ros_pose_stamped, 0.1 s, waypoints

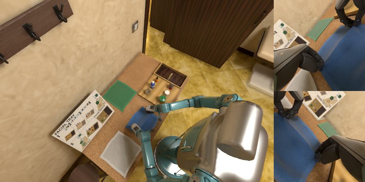R 468 -76 41, -1 0 -100, 99 15 -1, 0, tips 17 43 122, 21 57 125, 4 53 123. L 478 117 41, -1 0 -100, -97 26 1, 0, tips 16 -45 122, 21 -56 125, 4 -52 123. Base. Camera 345 328 1223, 25 -39 -89, -83 -56 1
right_pose: {position: {x: 0.4677, y: -0.0758, z: 0.0409}, orientation: {x: -0.652, y: -0.759, z: 0.003, w: 0.003}}
right_gripper: {position: 0.0000}
right_thumb: {thumb_x: 0.0166, thumb_y: 0.0425, thumb_z: 0.1224}
right_index: {index_x: 0.0212, index_y: 0.0568, index_z: 0.1249}
right_middle: {middle_x: 0.0042, middle_y: 0.0534, middle_z: 0.1234}
left_pose: {position: {x: 0.4785, y: 0.1169, z: 0.0405}, orientation: {x: 0.608, y: -0.794, z: -0.003, w: 0.001}}
left_gripper: {position: 0.0000}
left_thumb: {thumb_x: 0.0161, thumb_y: -0.0446, thumb_z: 0.1222}
left_index: {index_x: 0.0214, index_y: -0.0563, index_z: 0.1255}
left_middle: {middle_x: 0.0044, middle_y: -0.0522, middle_z: 0.1234}
base: {forward: 0.0000, left: 0.0000, turn_left: 0.000}

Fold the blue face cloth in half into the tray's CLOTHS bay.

right_pose: {position: {x: 0.4679, y: -0.0760, z: 0.0710}, orientation: {x: -0.648, y: -0.761, z: -0.003, w: -0.002}}
right_thumb: {thumb_x: 0.0198, thumb_y: 0.0731, thumb_z: 0.1051}
right_index: {index_x: 0.0192, index_y: 0.0319, index_z: 0.1130}
right_middle: {middle_x: 0.0046, middle_y: 0.0454, middle_z: 0.1189}
left_pose: {position: {x: 0.4781, y: 0.1172, z: 0.0706}, orientation: {x: 0.606, y: -0.795, z: 0.000, w: -0.001}}
left_gripper: {position: 0.0008}
left_thumb: {thumb_x: 0.0200, thumb_y: -0.0757, thumb_z: 0.1039}
left_index: {index_x: 0.0194, index_y: -0.0311, index_z: 0.1129}
left_middle: {middle_x: 0.0052, middle_y: -0.0442, middle_z: 0.1189}
base: {forward: 0.0003, left: 0.0001, turn_left: 0.000}
